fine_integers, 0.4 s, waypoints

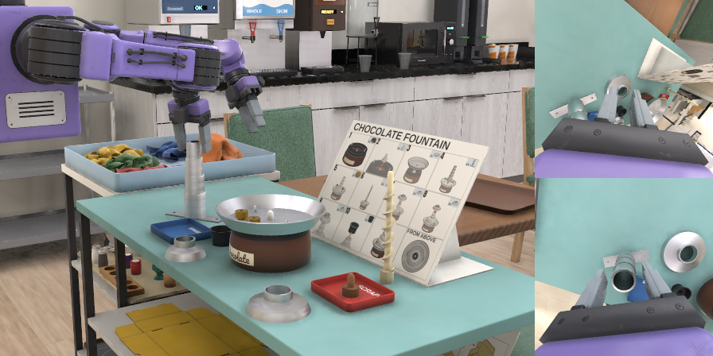R 511 128 188, 18 11 -98, 50 -87 0, 62. L 684 111 229, 9 -53 -84, 15 -83 54, 26. Base. Camera -310 -1543 537, 51 83 -23, 85 -53 0
51109,12784,18791,-29658,-7945,-3132,6235,68425,11101,22891,25636,2318,606,2574,0,0,0

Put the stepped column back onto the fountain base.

50996,12766,18142,-29615,-8072,-3141,6235,68402,11097,22926,25667,2275,673,2574,1,8,0
